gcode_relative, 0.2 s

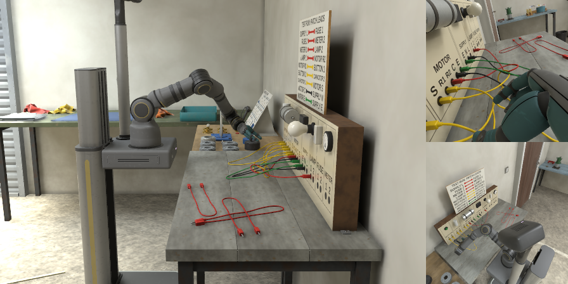R 549 84 116, 81 -27 -53, -32 -95 0, 29, tips 13 11 104, 13 68 106, 6 37 63. Base. Camera 364 -1802 499, -1 98 -21, 100 1 0

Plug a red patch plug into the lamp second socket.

G91 G1 X-10.4 Y-28.1 Z0.4 A-0.1 B-0.1 C-8.2 S29.6
